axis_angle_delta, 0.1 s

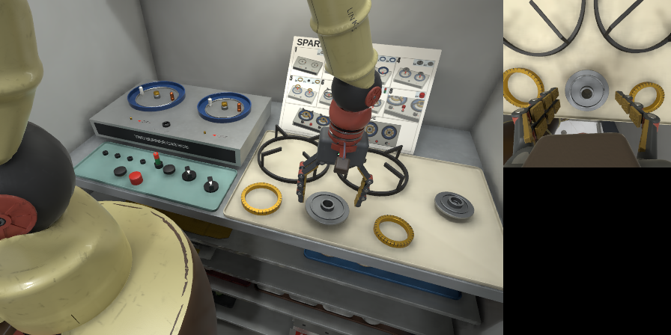R 385 -361 867, 0 1 -100, 0 -100 -1, 115. Base. Camera -120 -295 1381, 73 17 -66, 22 -98 -1

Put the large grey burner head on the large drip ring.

position: -0.1 0.1 -1.1; rotation: 0.10 0.11 -0.99 0.5
base: 0.0 0.0 0.0
